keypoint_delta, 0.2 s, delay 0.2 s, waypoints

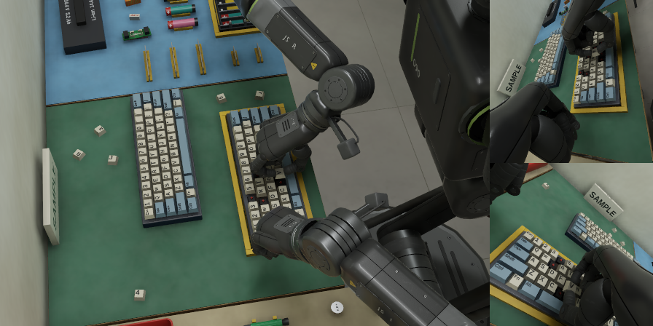R 51 1067 729, -1 100 0, -99 -1 -17, 4, tips 18 32 106, 18 60 108, 6 43 72, -10 40 64, -22 39 58. L 59 1040 559, 0 100 0, 64 0 -77, 0, tips 21 -44 80, 17 -48 125, 6 -44 74, -10 -40 66, -23 -39 60. Base. Camera 1115, -1 82 58, 100 1 0

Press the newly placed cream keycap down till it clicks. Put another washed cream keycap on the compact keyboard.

R502503500498501500506501501t500501499i500499499m500500501r500500500l500500500 L499500501500500500500500500t500500500i500500500m500500500r500500500l500500500 B501500500
